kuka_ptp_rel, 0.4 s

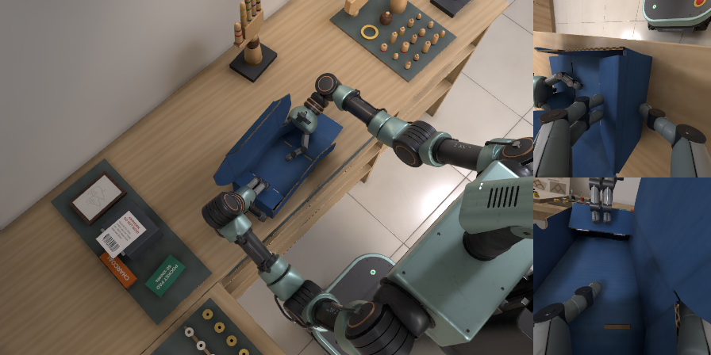R joints 38 2 43 66 -89 -21, 592 -43 21, -2 90 -43, 98 11 18, 59, tips 0 -37 145, 12 40 146, -12 38 147. L joints 20 2 94 38 -105 -70, 528 119 50, 8 -56 -82, -11 82 -57, 48, tips 0 32 145, 12 -33 147, -12 -33 146. Torso joints 682. Base. Camera 158 432 1402, 27 -26 -93, -71 -71 -1

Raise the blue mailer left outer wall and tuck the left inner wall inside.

R: PTP_REL {A1 0.02, A2 0.01, A3 -0.06, A4 0.02, A5 0.00, A6 -0.04}
R: GRIP(60.8)
L: PTP_REL {A1 0.14, A2 0.11, A3 -0.40, A4 0.01, A5 -0.08, A6 -0.31}
L: GRIP(28.5)
L: SET_thumb({thumb_x 0.0, thumb_y -2.4, thumb_z -0.3})
L: SET_index({index_x 0.0, index_y 1.2, index_z -0.2})
L: SET_middle({middle_x 0.0, middle_y 1.0, middle_z 0.5})
